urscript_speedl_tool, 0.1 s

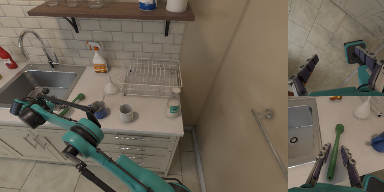R -488 695 609, 24 70 68, 88 14 -45, 36. L -666 568 145, 0 100 0, 76 0 64, 116. Camera 763, 0 71 70, 100 0 0

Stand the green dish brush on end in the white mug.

speedl(in_tool([-0.026, -0.002, 0.021, 0.00, 0.00, 0.00]), a=5) # right
rq_move(176) # right
speedl(in_tool([0.000, 0.000, 0.000, 0.00, 0.00, 0.00]), a=5) # left
rq_move(0) # left
